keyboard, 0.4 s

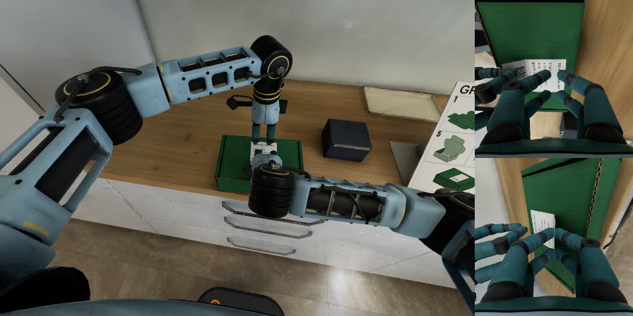R 69 461 314, 7 70 71, -7 71 -70, 0, tips 19 -5 131, 19 6 131, -19 6 130, -19 -5 131. L 69 440 393, 3 100 -2, 10 1 100, 8, tips 19 12 131, 19 -12 131, -19 -12 131, -19 12 131. Base. Head 10 54. Camera 563, 0 81 59, 100 0 0

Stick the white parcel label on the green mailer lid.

L> d3 f26 j1
